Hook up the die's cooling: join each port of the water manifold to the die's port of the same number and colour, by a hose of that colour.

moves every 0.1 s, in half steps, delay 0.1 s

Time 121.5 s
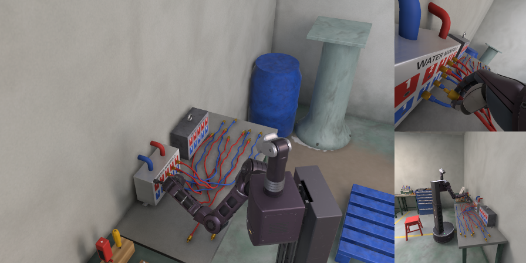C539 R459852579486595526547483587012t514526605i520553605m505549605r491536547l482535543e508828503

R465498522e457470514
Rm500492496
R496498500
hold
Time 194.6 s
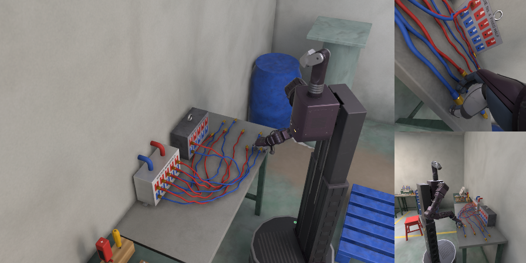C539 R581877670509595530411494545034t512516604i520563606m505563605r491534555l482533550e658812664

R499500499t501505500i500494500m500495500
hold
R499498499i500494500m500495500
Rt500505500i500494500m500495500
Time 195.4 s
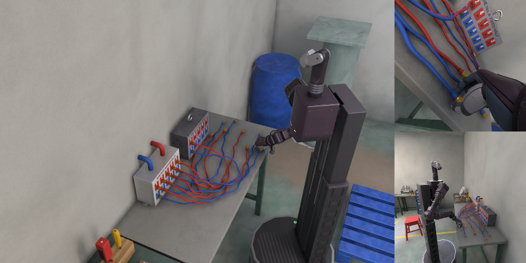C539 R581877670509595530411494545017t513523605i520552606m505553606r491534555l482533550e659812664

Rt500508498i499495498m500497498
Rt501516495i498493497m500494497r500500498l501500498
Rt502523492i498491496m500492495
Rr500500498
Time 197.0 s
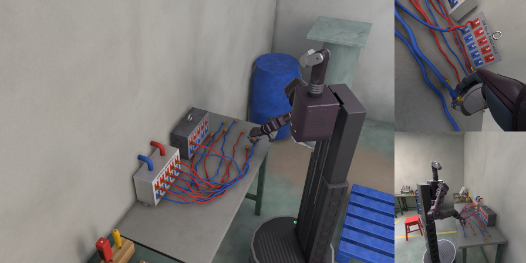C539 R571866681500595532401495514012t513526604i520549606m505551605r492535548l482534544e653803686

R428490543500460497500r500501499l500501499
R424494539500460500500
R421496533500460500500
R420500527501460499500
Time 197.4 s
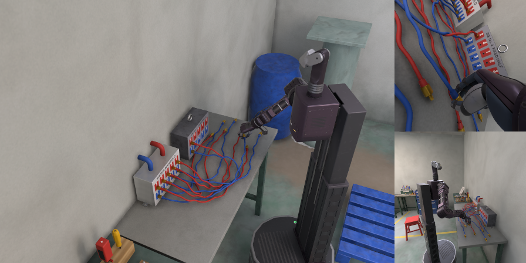C539 R556865689492595531401496486012t514526604i520550606m505551605r492536547l482535543e638793703

R416500521500458497500
R414502514500458497500
R415504506500460497500
R419504496501460499500
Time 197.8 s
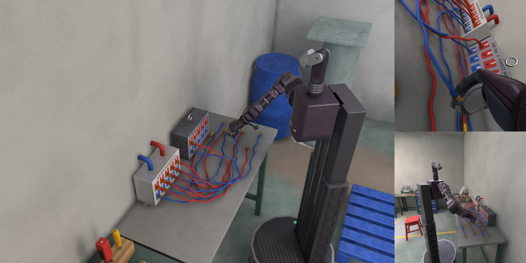C539 R540865693485595528409498459012t514526604i520550606m505551605r492536547l482535543e619785712

R424504488500462500500
R428504478500464500500
R435506470500466497500e419494488
R438504464500466497500e420492484
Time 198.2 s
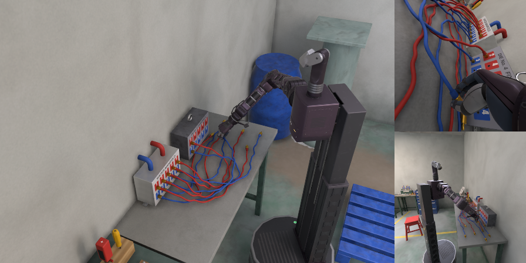C539 R523867690479595524423499436012t514526604i520550606m505551605r492536547l482535543e596782712

R445504460500468500500e423490481
R449500458501470501500e430494479
R454502455501470499500
R454502444500466497500
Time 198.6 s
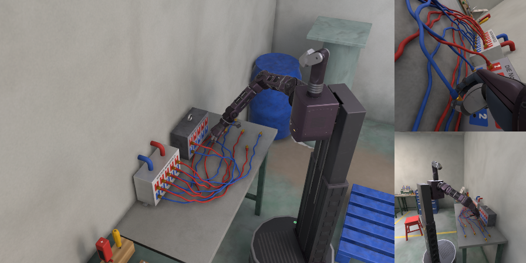C539 R514868684475595520436500423012t514526604i520550606m505551605r492536547l482535543e586781709

R449502431500462497500
R446500426500464500500
R443498429500468500500
R446500458500480500500
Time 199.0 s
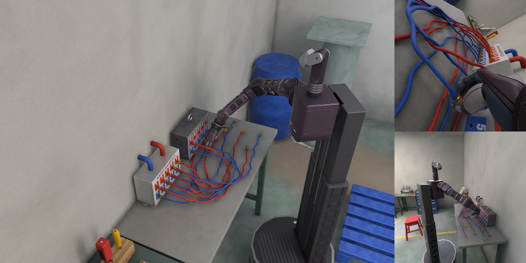C539 R503868671472595514456500410012t513526604i520549606m505551605r492536547l482535543e577788702

R450500489
R466498507
hold
hold
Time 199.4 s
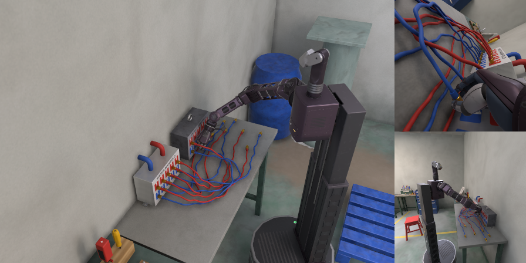C539 R495869669472595512462500408012t513526604i520549606m505551605r492536547l482535543e570792695

hold
hold
Rt501520493
R504498498
R506498497500498500500
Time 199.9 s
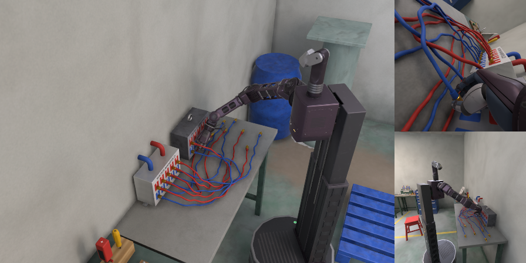C539 R495868669472595512461500408012t513526604i520549606m505551605r492536547l482535543e570792694

hold
hold
hold
R492496500
R482494502
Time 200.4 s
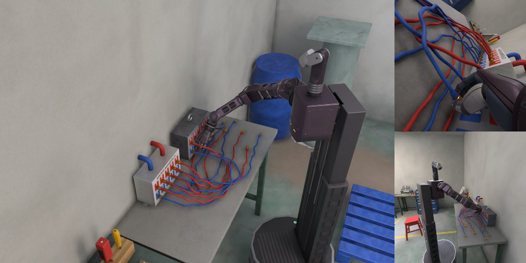C539 R495868669472595512462500407012t513526604i520549606m505551605r492536547l482535543e570792695

R480494504501500501500
R485498505502502504500
R492500503505502510500
R494502503506502514500
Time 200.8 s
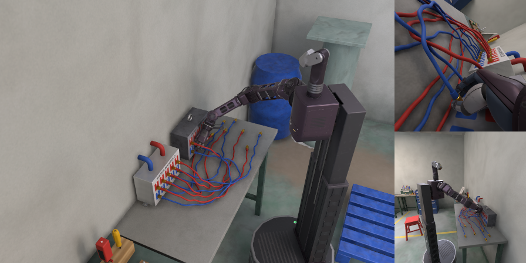C539 R492868670471595512462500408012t513526604i520549606m505551605r492536547l482535543e568793693

R499500501506502511500
R497500500
R497500500501500501500
hold
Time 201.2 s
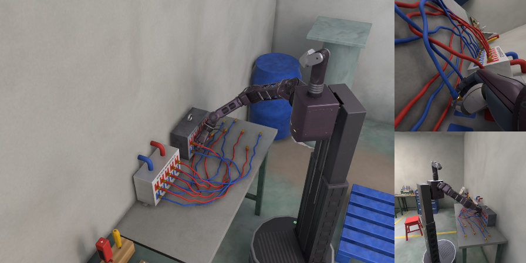C539 R491868670465592515461501408012t513526604i521550606m505551605r492536547l482535543e570794693

hold
hold
R499498501506500511500t502532485i496482491m499484491
R499500504512500522500t506545470i494474485m498477484
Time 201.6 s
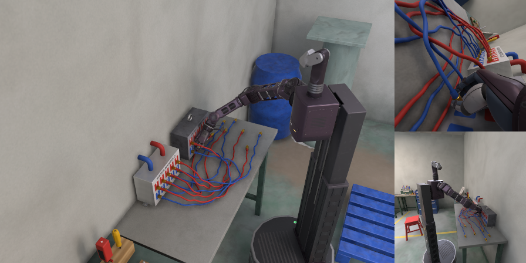C539 R491868670465592515461501408012t513526604i521549606m505551605r492536547l482535543e570794693

R497500506515498530500t507546468i494473485m498476484
R496498507515498530500t507546467i493473485m498475484e516498515
R495498509515500530500
R495496509515500530500i493472484
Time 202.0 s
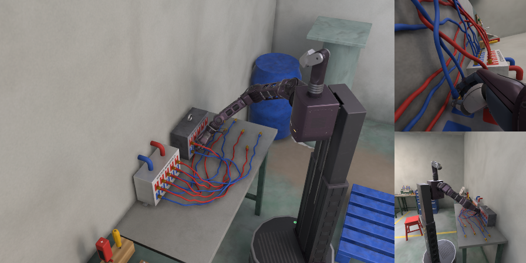C539 R491869671449583523462502407010t513527604i521549606m505551605r492536547l482535543e573794696

R491494510509500522500
R487494518e518524492
R481494523e515526489
R478494526t507545466i492473484e507518490
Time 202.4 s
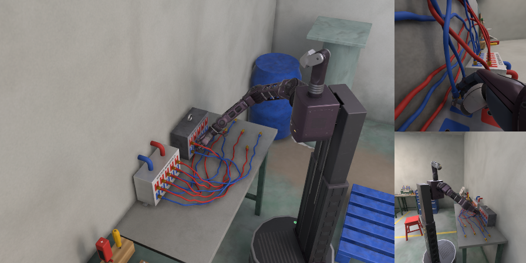C539 R490869671440576526463503407009t514528603i522550606m505551605r492536547l482535543e576795696

R474494531e501512490
R472494534e498510490
Re498508493
Rt507541468i491470484
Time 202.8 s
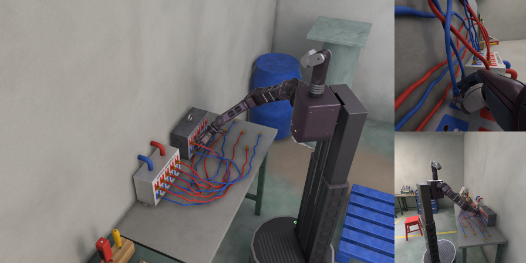C539 R489868673440576525464502407009t514532602i524552606m506554606r492536547l482535543e577798694

hold
hold
R491500510t503524488i494483494m499484493
R500500500t500499500i500499500m500499500
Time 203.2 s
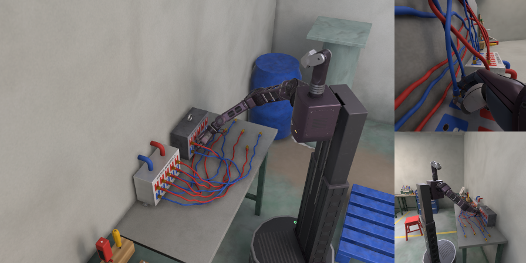C539 R489868673440576525464502407009t514532602i523553606m505555606r492536547l482535543e577799694

R503500497t500498500i501502500m500502500
R506498500t500497500i501504500m500504500
R517486499t500494500i499505499m500504499r500500501l500500501e505480518
R531474499500502500500t499493501i497503498m500502498r500499504l501498502e531488526
